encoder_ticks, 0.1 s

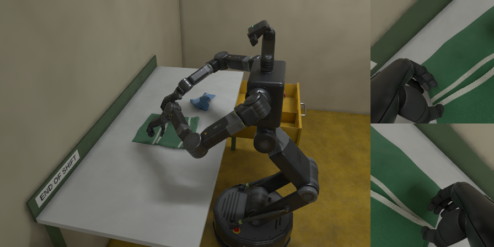R joints 81 34 -97 89 44 -54 65, 588 -130 857, 5 0 -100, 99 12 5, 31, tips 15 25 124, 21 70 125, 4 72 125, -13 72 121, -28 74 110. L joints 58 28 -64 91 28 -73 55, 576 110 857, 5 0 -100, -100 3 -5, 34, tips 15 -23 124, 21 -71 126, 4 -72 125, -12 -72 121, -28 -74 110. Torso joints 300. Base. Camera -59 1486 1932, 26 -79 -56, -96 -29 -5
2964,2438,945,3059,2545,1429,2789,31,15,25,124,21,70,125,4,72,125,-13,72,121,-28,74,110,2703,2369,1315,3086,2363,1218,2678,34,15,-23,124,21,-71,126,4,-72,125,-12,-72,121,-28,-74,110,300,0,0,2048

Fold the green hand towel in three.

2933,2451,937,3095,2489,1434,2831,34,15,22,124,21,71,125,4,72,125,-13,72,122,-28,74,110,2672,2387,1292,3129,2326,1213,2736,34,15,-22,124,21,-71,126,4,-71,125,-12,-72,121,-27,-74,110,300,0,0,2048
